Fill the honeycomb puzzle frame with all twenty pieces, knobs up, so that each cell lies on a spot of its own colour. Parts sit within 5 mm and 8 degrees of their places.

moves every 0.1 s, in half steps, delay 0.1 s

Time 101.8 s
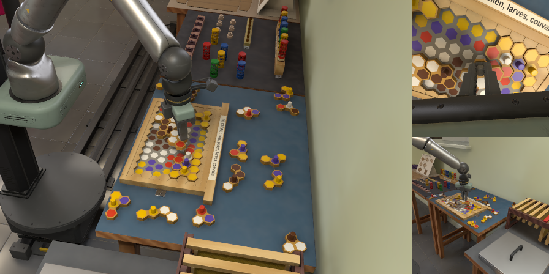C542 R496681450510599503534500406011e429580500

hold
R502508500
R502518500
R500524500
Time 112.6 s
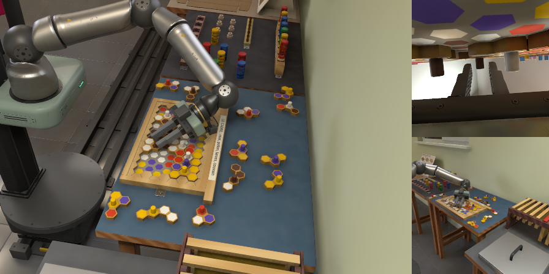C542 R477684449420542457547500412026e464630534

R514470474512494491500
R530484446527486483500
R543496422538478477500
R551504412541474472500e489466408
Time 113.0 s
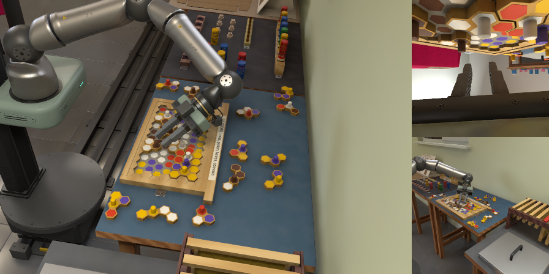C542 R482679441428555458555509417026e462622527

R555508409540470470500e485474403
R556510407538464468500e481476400
R556510407535462467500e476484399
R558512408533460466500
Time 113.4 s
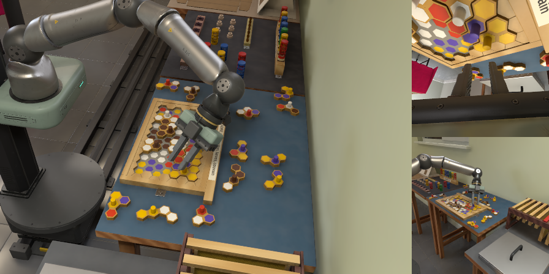C542 R494680420453581465576517437026e459616506

R559514410529460466500
R554512415523462468500
R548514425519464469500
R533512449513474476500
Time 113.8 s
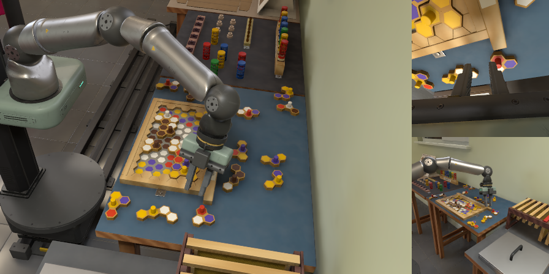C542 R506683402483595473593507464026e453618483

R518508473507486486500
R510506489
R503504495500498498500
hold
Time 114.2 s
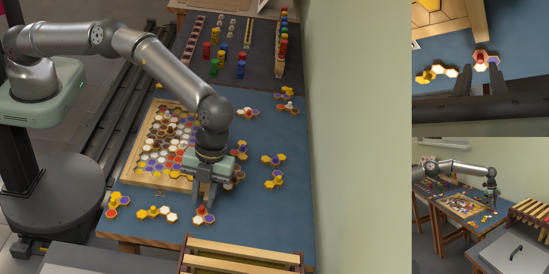C542 R510684396494597477596500474026e450622473

hold
R500514500
R500526502
R500528502
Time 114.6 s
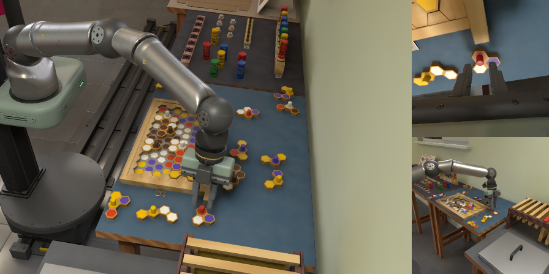C542 R510686396494597477596500474026e450622473

R500522500
R500516500
R502510500
hold
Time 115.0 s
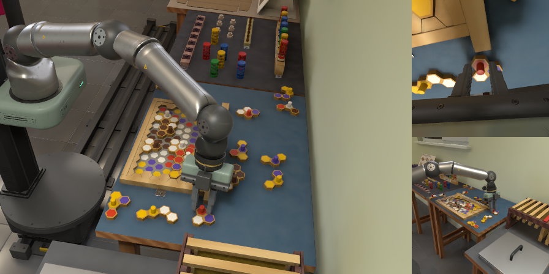C542 R510691396494597476596500474026e451623474

hold
R498500500500500500474
hold
hold
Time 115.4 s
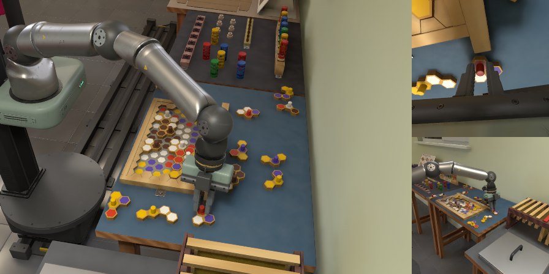C542 R510691396494597477596500474011e451623474

hold
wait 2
R500482500
R500462502500502500500
R496452507500510500500
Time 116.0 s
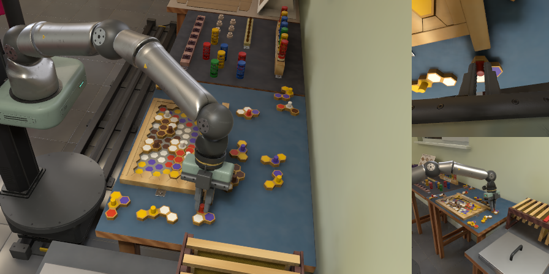C542 R510688396494597476596500474011e450623474

R491456514500522500500
R480466529500544500500
R472478546500564502500e509478537
R465490553500574502500e512480542
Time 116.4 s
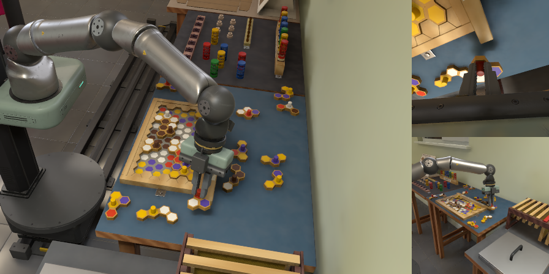C542 R506679402487597480583500444011e450617479

R466498555500578500500e509480539
R466498555502580500500e506482534
R466500557502580500500
R468502557500580502500
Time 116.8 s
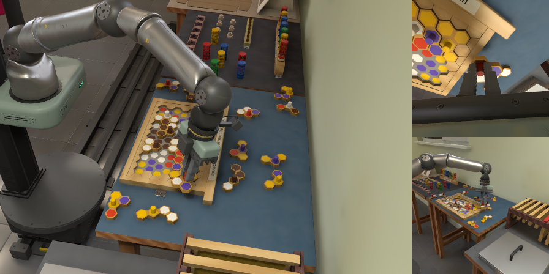C542 R498679415478597491536500407011e452612487

R468502557500580502500
R468504557500578500500
R468502557500578500500
R473504552500574500500e498480535
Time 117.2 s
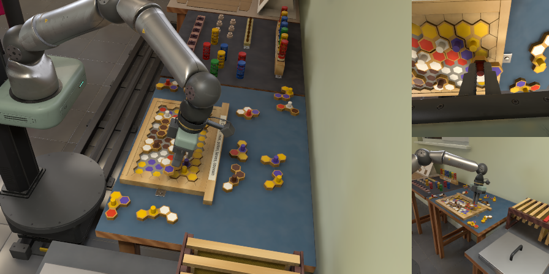C542 R492679426476597503484500401011e451607493

R478506544500564500500
R485506532500544502500
R492504516502524501500
R497504507502510500500
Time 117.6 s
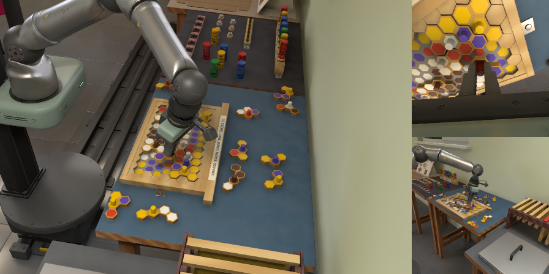C542 R488681435480597514444500417011e451603500

hold
hold
R500510500
R498518500
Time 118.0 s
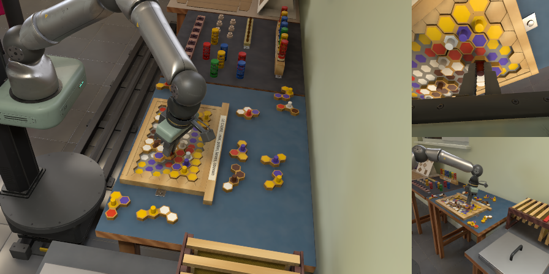C542 R488681435480597514443500418011e451603500

R500524500
R500522500
R500520500
R500516500
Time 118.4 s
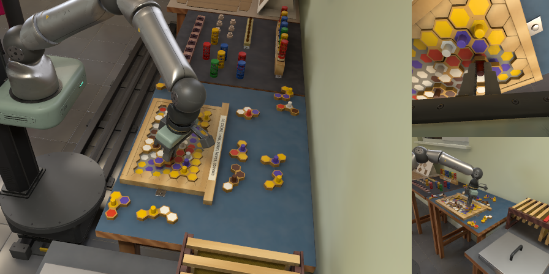C542 R487686435480597514443500418011e452605500

R500514500
R500510500
R500506500
hold
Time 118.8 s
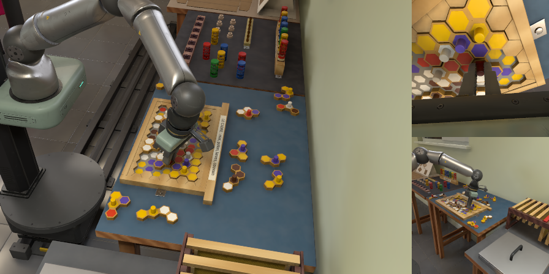C542 R487689435480597514443500418011e452606499

hold
R500502500500500500515
hold
hold
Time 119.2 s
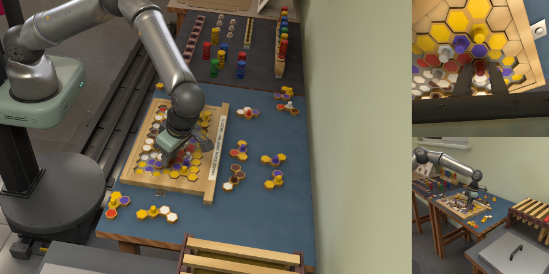C542 R487689435480597514443500418026e452606499

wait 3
R500480500
R504462499500500498500
R516458496497500495500
R534466494496498491500e499496502
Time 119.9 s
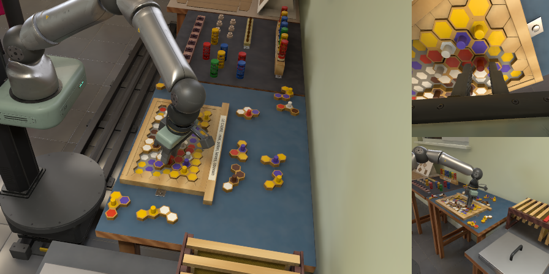C542 R488684435481597513443500418026e450603500

R569478488491494480500e504506501
R605490483484492469500
R623496481483492465500
R628498478481490463500
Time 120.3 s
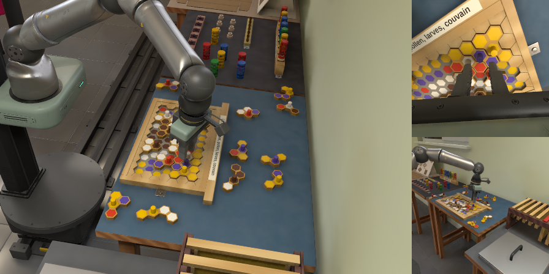C542 R502679432495600506447502415026e451605499

R628502478481490461500
R629502480479490462500e517534492
R628506478479492462500e520544491
R626510478479492462500
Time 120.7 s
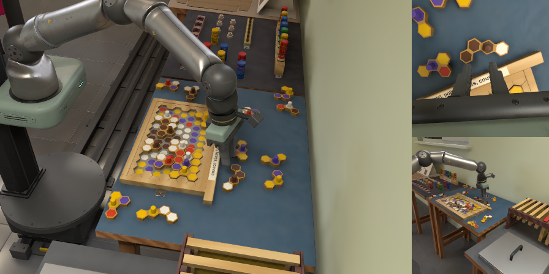C542 R534679428525596491455504411026e456614496

R618512478479492464500
R605514483481492470500
R573514487485496479500
R539512491492498485500
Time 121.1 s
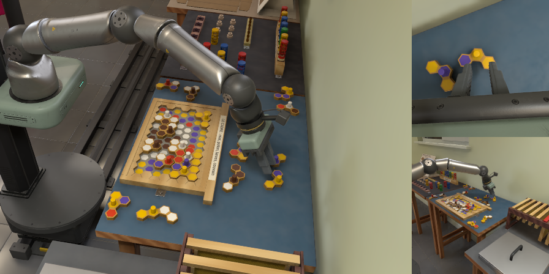C542 R558682424548586480461501408026e459625491

R518506496
hold
hold
hold
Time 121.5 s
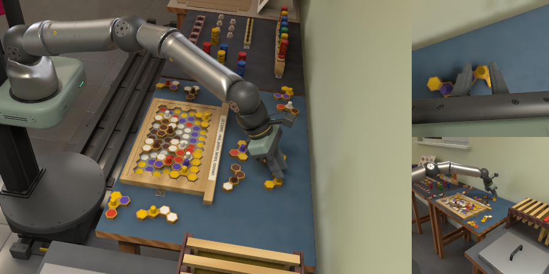C542 R561683423552583479461501408026e459627490

R500512500
R501524498498500500500
R501530498
R500524500
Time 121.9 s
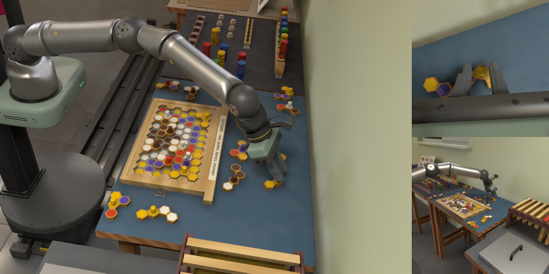C542 R562688423552583478461500408026e460628490

R498516500
R500510500
hold
hold
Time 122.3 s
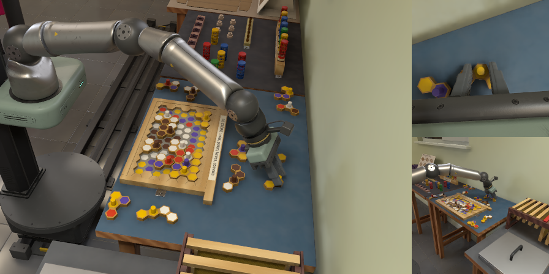C542 R562690423551583478461500408026e460629490

R500498500500500500474
hold
hold
hold
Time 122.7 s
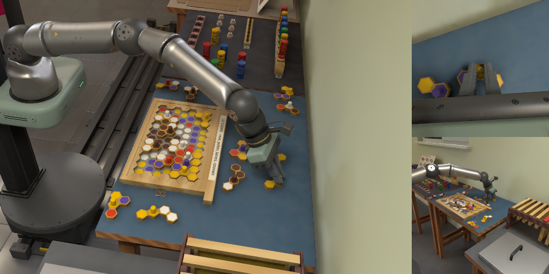C542 R562690423551583478461500408011e460629490

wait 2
R500482500
R499462502
R490452509500494500500
R477456518500486500500
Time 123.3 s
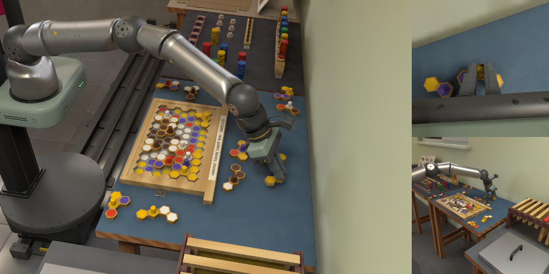C542 R561685423552583479462500408011e460627490

R453464536500474500500e475416535
R429476556500462500500
R417488567500456502500
R414498570500454502500
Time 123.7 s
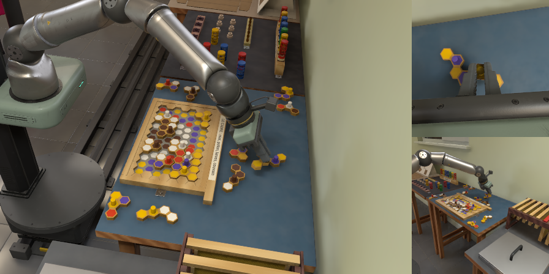C542 R549678433556582490484499401011e453609497

R414504572500452502500
R412502570500452502500
R411504568500452502500e447446500
R413504566502454501500e451456503
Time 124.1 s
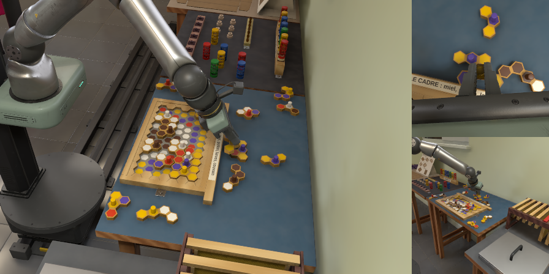C542 R527678450555583513524499403011e437588498

R418506562502456501500
R426508554500460502500
R449506537500472500500
R474506519500486500500
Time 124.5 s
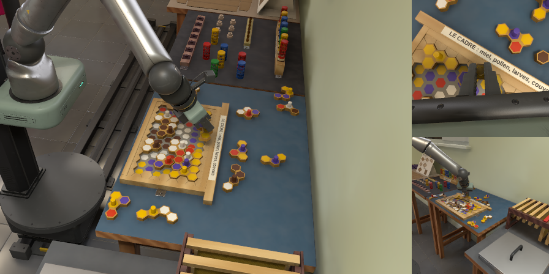C542 R512679462549583527550499413011e429581498

R489504507500494502500
hold
hold
hold
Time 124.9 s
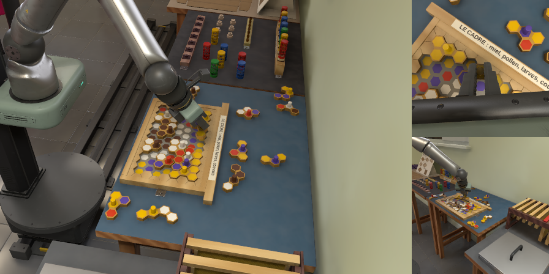C542 R511680463548583529552500415011e428581498

R500510498
R500520498
R500524500
R500522500
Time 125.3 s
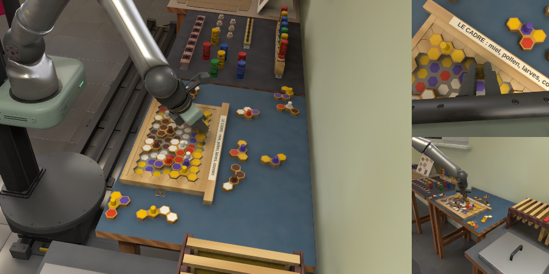C542 R511683463548583529552500415011e429582497

R500520500
R500516500
R500514500
R500512500
